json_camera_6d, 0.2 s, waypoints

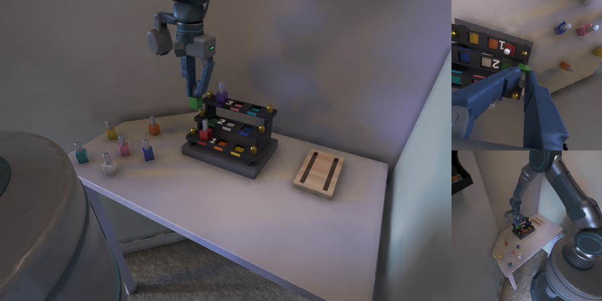R -89 -162 726, -3 80 60, -86 -33 39, 14. Camera 475, -1 -81 -59
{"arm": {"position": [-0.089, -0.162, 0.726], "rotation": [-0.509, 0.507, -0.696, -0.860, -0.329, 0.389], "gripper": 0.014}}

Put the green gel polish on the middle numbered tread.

{"arm": {"position": [-0.049, -0.156, 0.725], "rotation": [-0.486, 0.519, -0.703, -0.874, -0.311, 0.374], "gripper": 0.009}}
